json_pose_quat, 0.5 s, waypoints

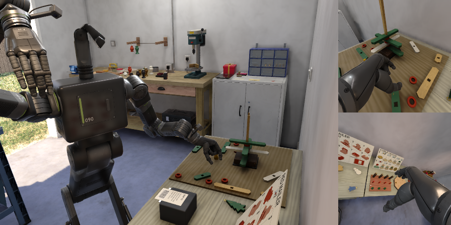R 438 -263 603, 0 0 -100, 100 0 0, 96, tips 15 -12 123, 21 106 124, 4 106 125, -13 107 122, -28 104 102. L 327 458 92, 55 0 -83, -1 -100 0, 29, tips 15 -16 124, 15 -77 126, 6 -43 74, -10 -40 66, -21 -39 59. Base. Camera 1117 -381 739, -77 55 -33, 60 80 -4
{"right": {"position": [0.438, -0.263, 0.603], "rotation": [0.001, -0.707, -0.707, 0.000], "gripper": 0.096, "thumb": [0.015, -0.012, 0.123], "index": [0.021, 0.106, 0.124], "middle": [0.004, 0.106, 0.125], "ring": [-0.013, 0.107, 0.122], "little": [-0.028, 0.104, 0.102]}, "left": {"position": [0.327, 0.458, 0.092], "rotation": [0.000, 0.958, -0.003, 0.288], "gripper": 0.029, "thumb": [0.015, -0.016, 0.124], "index": [0.015, -0.077, 0.126], "middle": [0.006, -0.043, 0.074], "ring": [-0.010, -0.040, 0.066], "little": [-0.021, -0.039, 0.059]}, "base": [0.000, 0.000, 0.000]}

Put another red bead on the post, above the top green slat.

{"right": {"position": [0.439, -0.263, 0.603], "rotation": [0.001, -0.707, -0.707, 0.001]}, "left": {"position": [0.355, 0.381, 0.049], "rotation": [0.009, 0.965, -0.036, 0.258], "thumb": [0.015, -0.017, 0.124], "index": [0.015, -0.078, 0.126], "little": [-0.021, -0.040, 0.059]}}
